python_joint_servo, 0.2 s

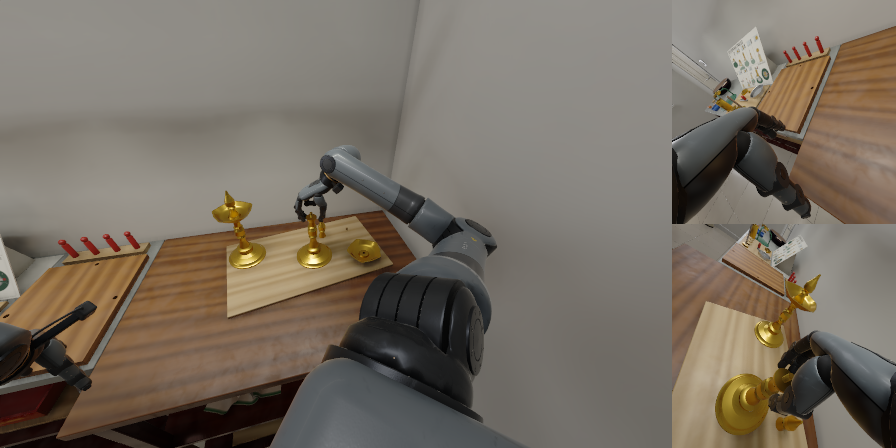R joints -29 66 42 107 88 -73 -22, 406 -581 189, -2 0 -100, 97 25 -2, 39, tips 17 19 124, 26 75 125, 6 75 124, -13 40 66. L joints 83 40 -75 87 -124 71 -110, 605 -18 159, 0 0 -100, -100 0 0, 96, tips 17 13 122, 29 -106 123, 6 -107 125, -18 -107 121. Torso joints 710. Base. Head -65 38. Camera 86 -78 618, 33 -72 -61, -91 -42 0
right.servo_j([-0.505, 1.150, 0.732, 1.864, 1.529, -1.283, -0.379])
right.gripper.move(0.039)
right.move_thumb(0.017, 0.019, 0.124)
right.move_index(0.026, 0.075, 0.125)
right.move_middle(0.006, 0.075, 0.124)
right.move_ring(-0.013, 0.040, 0.066)
left.servo_j([1.442, 0.704, -1.309, 1.523, -2.167, 1.241, -1.919])
left.gripper.move(0.096)
left.move_thumb(0.017, 0.013, 0.122)
left.move_index(0.029, -0.106, 0.123)
left.move_middle(0.006, -0.107, 0.125)
left.move_ring(-0.018, -0.107, 0.121)
torso.move(0.710)
base.move(0.000, 0.000, 0.000)
head.move(-1.135, 0.658)

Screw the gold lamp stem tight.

right.servo_j([-0.331, 1.243, 0.639, 1.623, 1.793, -1.501, -0.900])
right.gripper.move(0.029)
right.move_thumb(0.017, 0.024, 0.124)
right.move_index(0.025, 0.069, 0.125)
right.move_middle(0.006, 0.071, 0.124)
left.servo_j([1.442, 0.705, -1.309, 1.522, -2.166, 1.241, -1.921])
